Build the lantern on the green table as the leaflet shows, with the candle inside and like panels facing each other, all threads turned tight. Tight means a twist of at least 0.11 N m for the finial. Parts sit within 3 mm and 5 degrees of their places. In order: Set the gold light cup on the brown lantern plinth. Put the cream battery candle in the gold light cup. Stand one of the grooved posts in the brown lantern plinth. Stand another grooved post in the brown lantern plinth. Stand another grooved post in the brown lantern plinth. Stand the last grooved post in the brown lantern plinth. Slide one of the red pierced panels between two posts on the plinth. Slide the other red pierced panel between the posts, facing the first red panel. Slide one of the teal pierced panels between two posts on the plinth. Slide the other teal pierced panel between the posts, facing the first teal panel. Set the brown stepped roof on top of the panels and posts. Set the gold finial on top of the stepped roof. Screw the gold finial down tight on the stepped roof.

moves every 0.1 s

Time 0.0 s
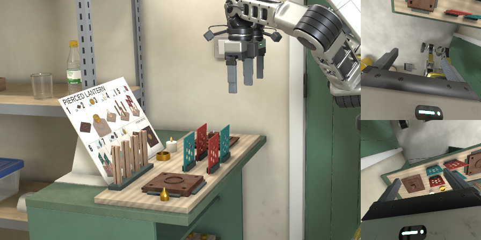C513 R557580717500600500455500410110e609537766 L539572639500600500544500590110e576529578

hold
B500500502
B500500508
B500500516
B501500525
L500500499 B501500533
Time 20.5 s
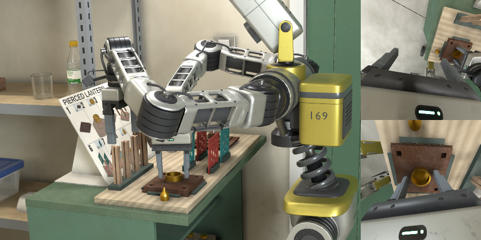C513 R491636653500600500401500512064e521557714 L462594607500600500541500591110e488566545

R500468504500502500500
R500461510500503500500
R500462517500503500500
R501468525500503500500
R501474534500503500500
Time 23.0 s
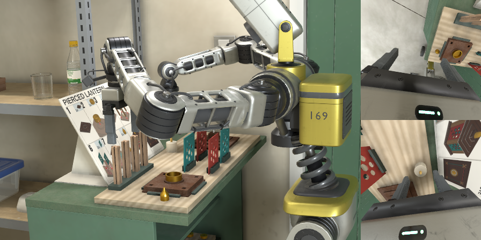C513 R488628745500600500407500537061e558560760 L463594607500600500541500591110e488566545

R500506499
R500513499
R500520499
R500522499
R500519500
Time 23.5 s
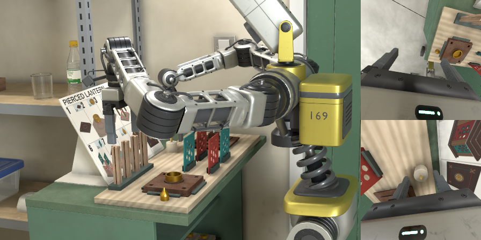C513 R488634745500600500407500537061e556563760 L463594607500600500541500591110e488566545

R500513500
hold
R500502500
hold
R500500500500500500460
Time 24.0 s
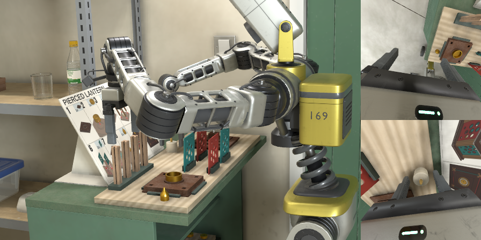C513 R488639745500600500407500537061e556565760 L463594607500600500541500591110e488566545

R500500500500500500460
R500499500500500500460
R500500500500500500490
R500500500500500500490
R500500500500500500490
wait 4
R500493500
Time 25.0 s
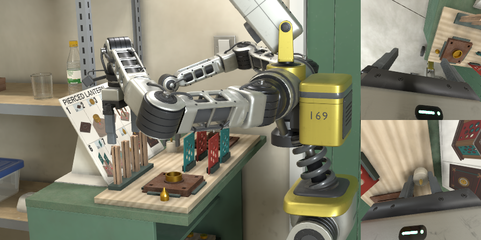C513 R488639745500600500407500537036e556565760 L463594607500600500541500591110e488566545

R500485498
R500475490
R500469480e498482496
R499468467
R500473458
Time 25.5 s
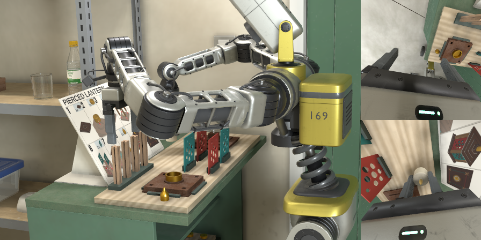C513 R488626737500600500407500537036e556558759 L463594607500600500541500591110e488566545

R500479452
R499483450
R499486447
R499489447e479487482
R499490447e478487479
